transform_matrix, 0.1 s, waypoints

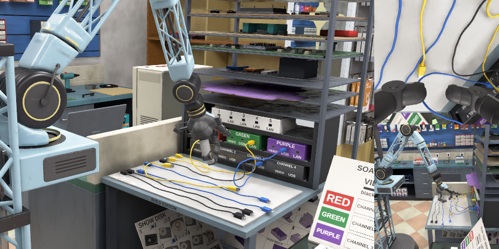R 700 -55 126, 43 -12 -89, 81 49 33, 22, tips 0 -25 158, 30 124 158, 0 21 160, -30 122 159. Base. Camera -444 -998 579, 71 67 -23, 69 -72 3
matrix: -0.401 0.807 0.434 0.700 0.863 0.492 -0.118 -0.055 -0.309 0.327 -0.893 0.126; gripper: 0.022; thumb: 0.000 -0.025 0.158; index: 0.030 0.124 0.158; middle: 0.000 0.021 0.160; ring: -0.030 0.122 0.159
base: 0.000 0.000 0.000

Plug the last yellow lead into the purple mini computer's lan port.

matrix: -0.378 0.830 0.410 0.708 0.839 0.494 -0.228 -0.072 -0.392 0.258 -0.883 0.107; index: 0.030 0.126 0.156; middle: 0.000 0.022 0.160; ring: -0.030 0.126 0.156
